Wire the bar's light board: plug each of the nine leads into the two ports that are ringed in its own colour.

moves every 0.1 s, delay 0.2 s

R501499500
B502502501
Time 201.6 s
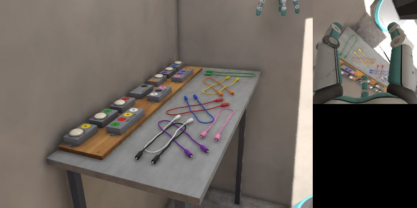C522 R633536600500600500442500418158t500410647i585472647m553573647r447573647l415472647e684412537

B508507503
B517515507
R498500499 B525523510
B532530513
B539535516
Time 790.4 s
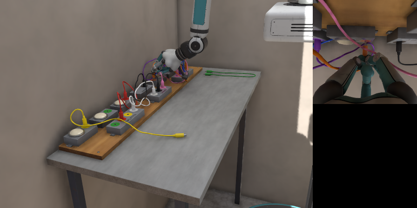C522 R493595587423553536436433462019t500522612i495505629m507504644r515484585l494495643e558462549

R501503500
R501504500
R501504499
R502504499
hold
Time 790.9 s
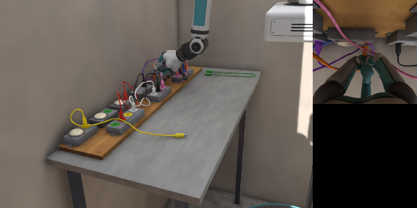C522 R494596587423552536436433462019t500522612i494505628m507504644r515483585l494495643e558464550

hold
hold
hold
hold
hold
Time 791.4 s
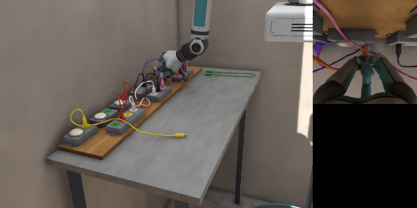C522 R494597587423552536437433462019t500522612i494505629m506506644r515483585l493496644e557464550

R502501499
R502499499
R501498499
R501497499
R501495499
R500495500
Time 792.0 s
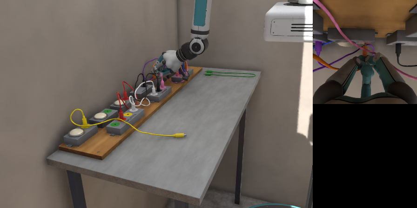C522 R494596587423553536436433462019t500522612i495505629m506505644r515484585l494495643e558464550

R498496502
R496499502
R496500502
R499501500
R501502500
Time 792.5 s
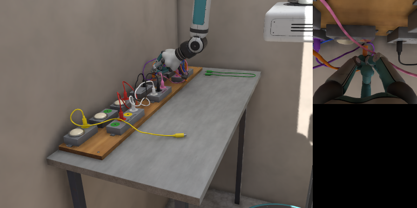C522 R493595587423553536436433462019t500522612i494505628m507504644r515483585l494494643e558463549

R502504500
R502504500
R502503499
R502503499
hold
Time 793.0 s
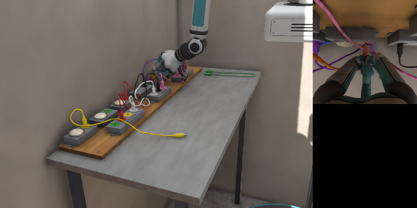C522 R492597587423552536436433462019t500522612i494505629m506505644r515483585l494495643e557464550

hold
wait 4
R502502499
R503503499
R502504499
R502505499
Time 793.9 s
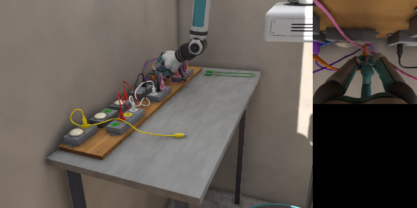C522 R493597587423552536437433462019t500522612i494505629m506506644r515483585l493496644e557465550

hold
hold
hold
hold
hold
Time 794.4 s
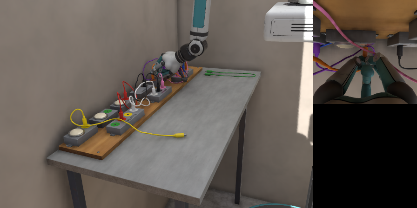C522 R493598587423552537437433462019t500522612i495505629m505507644r515483585l492497644e557466550

hold
hold
hold
hold
hold
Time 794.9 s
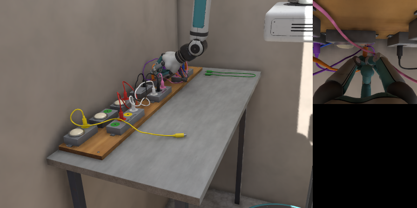C522 R493598587423552536437433462019t500522612i494505628m505507644r515483585l492497644e557466550

R501505499498499496500
R500507499497499493500
R501509499497500494500
R503511498
R505514497
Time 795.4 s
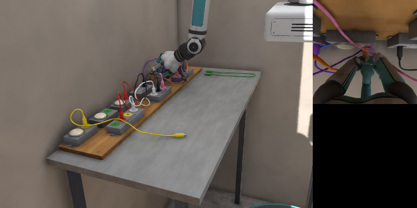C522 R492598588425556535434435463020t500522612i494505629m503508644r515483585l491498644e557464550

R506515497
hold
R504512497
Rt500505492
hold
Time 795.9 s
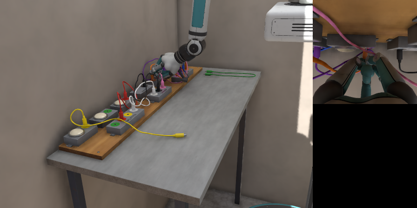C522 R493600588425556535434435463023t500522611i495505629m499514645r515483585l487503645e557466550

R503509498
R500501499
R498493500
R498493500
hold
Rm491488490l513507490
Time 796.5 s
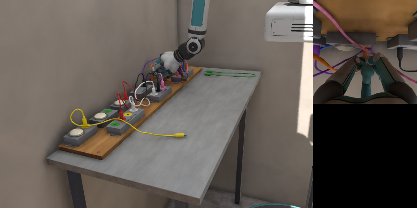C522 R492599588426557535433435464020t500522612i494505628m503509644r515483585l491498644e557464549

Rm490489490l513508490
Rt500505492
hold
Rt500505492
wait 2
R504503497
R506507495
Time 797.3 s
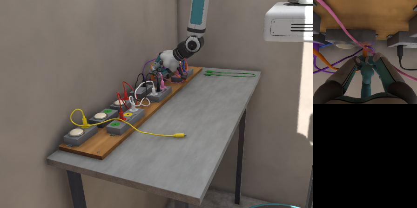C522 R492598588426558534432436464019t500522612i494505628m504507644r515483584l492496644e557463549

R506509495
R505511497
R505513497
R506514497
hold
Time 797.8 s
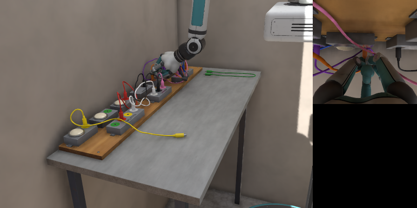C522 R493599587426557535433435463021t500522612i494506629m501511645r515483585l488501645e557464549

R504511498
hold
hold
R505513497t500505492
R506516497
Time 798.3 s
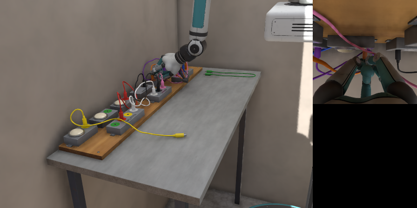C522 R494600587425556535434435463024t500522611i495505629m498515645r515483585l486505645e557466550

R506516497
hold
R502511498
hold
hold
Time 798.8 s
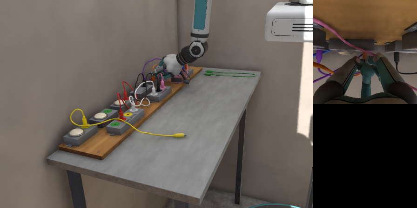C522 R495602586425556535434435463025t500522612i494505628m497517645r515483585l484506645e557467551

R501512499
R500514499
hold
hold
hold
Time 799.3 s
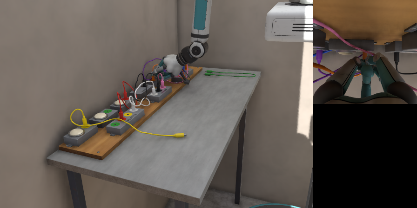C522 R495602586425556535434434463025t500522611i494505629m497517645r515483585l484507645e557468551

R494500503
R489488505
R490489505
R495495503
Rt500505492m488490490l512509490
Rt500505492l512510491
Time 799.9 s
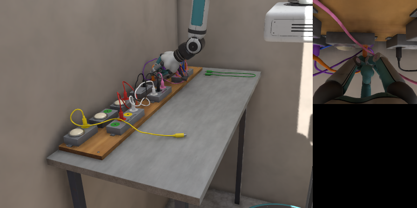C522 R492599587426558534433436464019t500522612i494505628m506506644r515483585l493496644e557464549

Rt500499503i491499491m501503499l497500499
Rm505507500l492497500
Rt500500503i491500491
Rt500501502m505507500l492498500
Rt500501502m502504502l495500502
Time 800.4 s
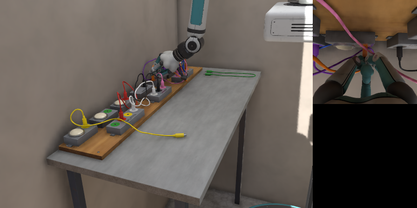C522 R492599588426558534432436464021t500521614i495504630m509509643r515483586l489494643e557463549

Rt500500502m499500502l500502502
Rm496497501l504503501
Rm497498501l503502501
Rt500501500m498499502l501501502
hold
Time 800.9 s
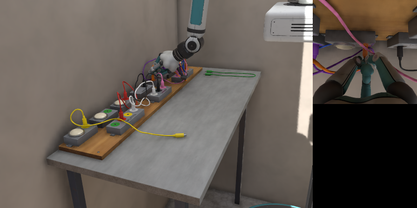C522 R492598588426558534432436464023t500521616i495504631m509512645r515483587l487495645e557463549

hold
hold
R499498500
R498497501
Rt500500501
hold
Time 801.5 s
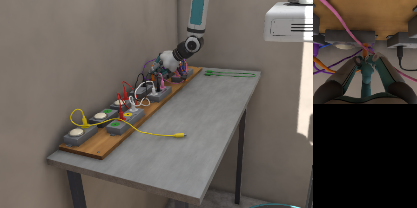C522 R492598588426559534432436464022t500521617i495503631m508511647r515483587l487495647e557463549

Rt500500501
hold
Rt500506490i491502491m494492497l509504498
Rt500507485i489502487m490486489l516506490
Rm490486489l516505489
Rt500506487m490486489l516506489
Rt500506488i489501488m490487489l515507489
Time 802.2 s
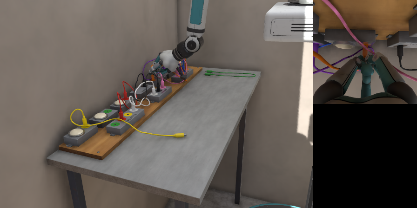C522 R491598588426559534432436464019t500522614i495504631m505507645r515483587l491497646e557463549

Ri489501488m489488489
hold
Ri490501488
hold
hold
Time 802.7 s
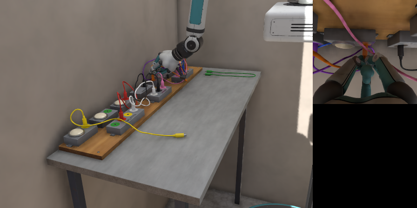C522 R491598588426558534432436464019t500522611i494505629m506506644r515483585l492496644e557463549

R502503500
R503507499
R504510498
R504512498
R505515498
R505517498
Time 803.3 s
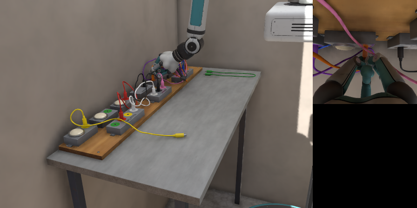C522 R491599588426557535433435464020t500522611i493506628m503509645r515483584l490499645e557464549

R504515498i490499489
R502513498i490498489
R501513499
R500512499i490498489
Ri490498489
hold
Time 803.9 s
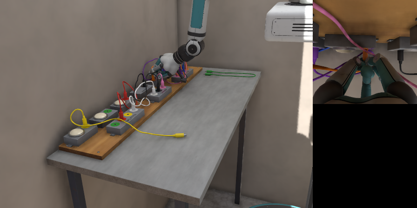C522 R492601588425557535434435463022t500523609i493508626m500512644r515483583l490504644e556467550

R501512499
hold
R501511499
R501507499
R501501499
R501497499
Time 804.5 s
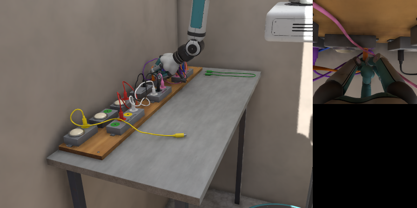C522 R492601588425557535433435463022t500523609i493507626m500512644r515483583l490503643e556467550

R501493499
R501494499
hold
Rt500506490i489500487m491487489l515506489
hold
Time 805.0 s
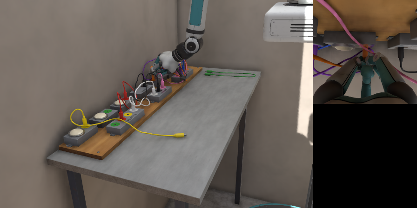C522 R491599588426558534432436464019t500522610i494505628m503507644r515483584l492498644e557464549

Rt500499505i493499494m501502498l498499498
Rt500499506m505507501l492497501
Rl492498500
Rt500500503m505507500l492498500
Ri492501492m502502501l498499501
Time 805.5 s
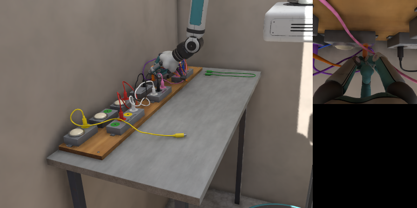C522 R491599588426558534432436464021t500521616i495504630m506511644r515483585l488496644e557464549

Rt500500501m500498501l501500502
Rt500500499l504500502
Rm499497501l502500502
hold
Rt500500501
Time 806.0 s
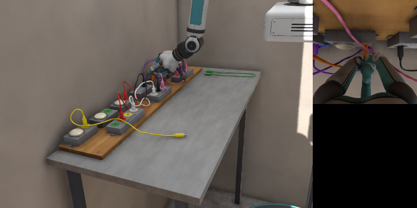C522 R491598588426558534432436464023t500521615i495504631m508513646r515483586l486495646e557463549

hold
Rt500500501
Rt500500502
R502497500
R507486497499501500500t500500502
R514473494497503499500
R520460491490508497500
R524454491483514495500t500500499
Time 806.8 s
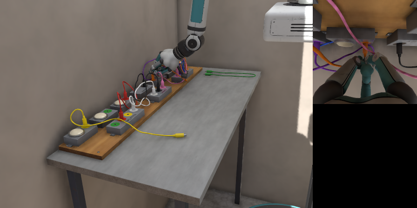C522 R493595587427559534432436465023t500521617i495503632m508512646r515483586l486495647e558461548

R522456491479519494500
R518463492478523493500
R515469494478525493500
R513473495480526493500
R512476496482527492500
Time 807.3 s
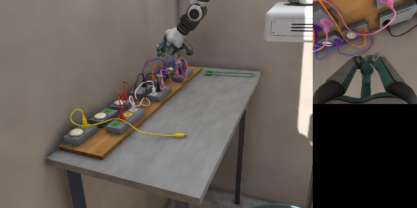C522 R504575583444576533422438510022t500521616i495503632m508512646r515483586l486495647e569435537

R511478496483527492500t500501501
R509482497487523494500
R507487498492518495500t500501501
R506490499495515495500
R505490499495514496500
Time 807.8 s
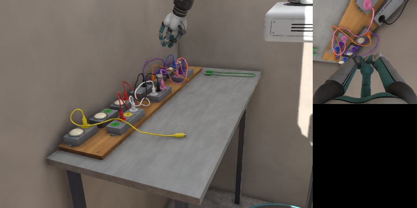C522 R510564580467590528432457559022t500520618i495503632m508512646r515483586l486495647e576424527

R506487498493520495500
R508484497492526492500t500500499
R509482497493530491500t500500499
R509482497495531490500
R509484498497529491500
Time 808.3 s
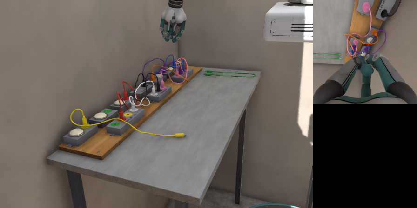C522 R514558579488596526455472585022t500521616i496503632m508512646r515483587l486495647e577422523

R508486498498525492500
R508487498499519493500
R507489498500513495500t500501501
R505493499
R503497500500502500500t500501501
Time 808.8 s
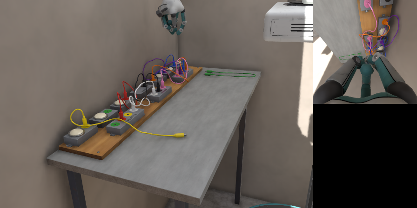C522 R518550578513597521494479598022t500520617i495503632m508512646r515483586l486495647e575423522

hold
hold
Rt500500499
Rt500500498
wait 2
R511506508496504501500
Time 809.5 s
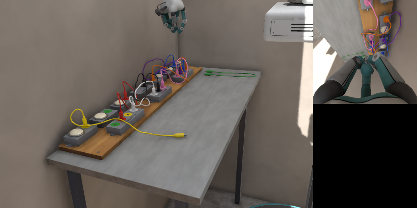C522 R519549578514597521497479598022t500521616i496503632m508512646r515483587l486495647e575423521

R523512517490510503500
R533518525484515507500t500501501
R538521528481519512500
R540523529481521516500t500501501
R540523528482521518500
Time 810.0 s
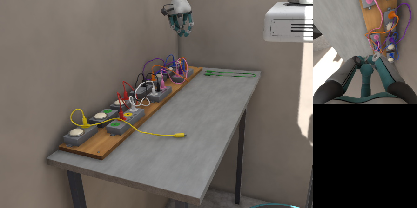C522 R529555584510600502514496599022t500520617i495503631m508512646r515483586l486495647e578424529

R539523527485522519500
R538523526488523520500t500500499
R539524525491524521500
R539525526494525521500t500500499
R540526526497526520500
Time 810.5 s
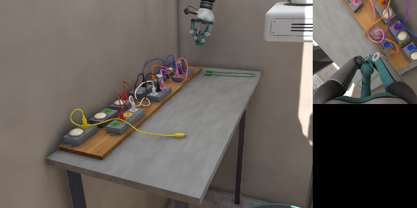C522 R548568598471593478546534582022t500521617i496503632m508512646r515483587l486495647e591431549

R541528526500527519500
R542531527503527516500
R542532527505526512500t500501501
R537531523505522508500
R531528519504517505500t500501501
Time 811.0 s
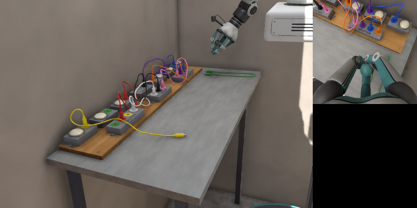C522 R569583614436577500564554554022t500520616i495503632m508512646r515483586l486495647e611443565

R521524514503511502500
R513520509
R505511503500502500500t500500499
R501503500t500500498
hold
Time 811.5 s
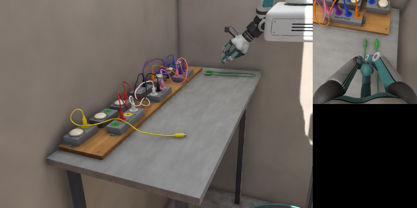C522 R582596623433572518571556542022t500521617i496503633m508512646r515483587l486495647e622456573

hold
Rt500501500
hold
Rt500501501
R499498498
Rt500501501
hold
